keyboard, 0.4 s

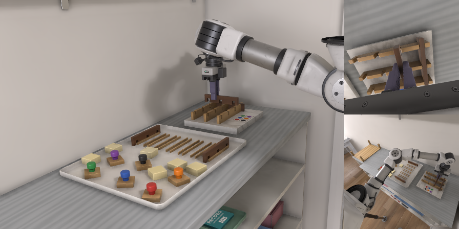R 147 350 1361, 0 100 0, 58 0 81, 9. Base. Camera 435, -2 29 96, 100 6 0

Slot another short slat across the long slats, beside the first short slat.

> a1 f16 s1 x9
